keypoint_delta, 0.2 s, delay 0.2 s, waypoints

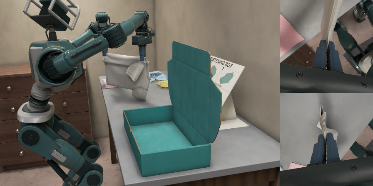R 5 242 1423, 0 100 -1, -65 0 -76, 4. L -218 238 1610, 0 100 0, -64 0 -77, 4. Base. Camera 497, -1 29 96, 100 4 0

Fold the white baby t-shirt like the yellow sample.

R429469470509500496492500502 L497469526497500510499500494 B500500500
